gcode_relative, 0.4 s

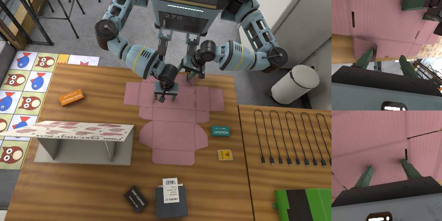R 510 -25 15, 1 0 -100, 12 -99 0, 80. L 378 50 63, 4 -38 -92, 10 -92 38, 75. Base. Camera 984 -16 889, -42 1 -91, -15 99 8

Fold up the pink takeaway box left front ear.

T1 G91 G1 X0.0 Y0.0 Z0.0 A0.0 B0.0 C0.0 S80.0
T2 G91 G1 X1.0 Y-2.2 Z-4.0 A-1.2 B-0.1 C-0.5 S75.0
